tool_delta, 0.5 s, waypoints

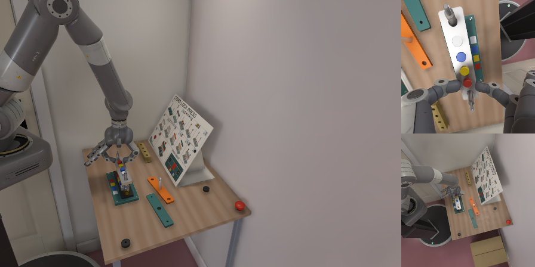R -297 657 945, -5 100 -2, -98 -5 -21, 27, tips 0 -27 158, 30 123 159, 0 24 160, -30 122 159. Base. Camera 1543, 4 46 89, 100 -9 0

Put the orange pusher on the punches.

R526464456498498511495t500502501i500499500m500499501r500503497 B500500500
